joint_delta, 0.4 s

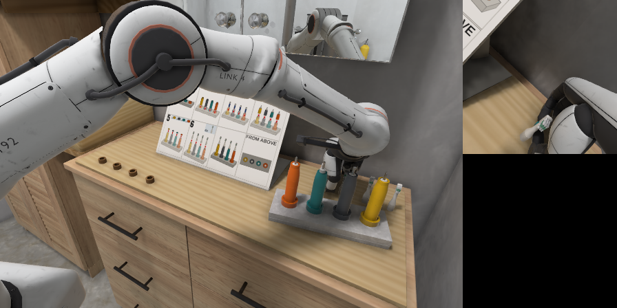R joints 59 56 62 37 48 -92, 575 -616 11, 10 -3 -99, 97 -21 11, 5, tips 24 46 155, 26 83 157, 9 62 101, -14 57 90, -30 56 81. Torso joints 520. Camera -77 -392 455, 87 9 -49, 11 -99 2

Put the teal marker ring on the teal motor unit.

R500496501497502502496t501502499i500498499m500501497r500501497l500501498
